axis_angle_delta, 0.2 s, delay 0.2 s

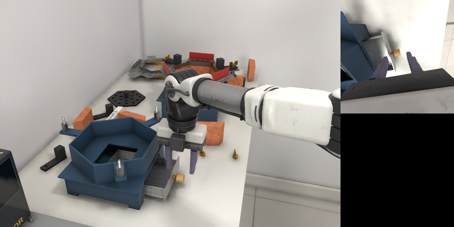R 763 0 857, 1 0 -100, -98 17 -1, 50. Base. Camera 714 625 1369, 10 -86 -50, -99 -12 0

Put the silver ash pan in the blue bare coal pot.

position: -4.7 0.9 -2.0; rotation: 0.79 0.61 0.06 0.6
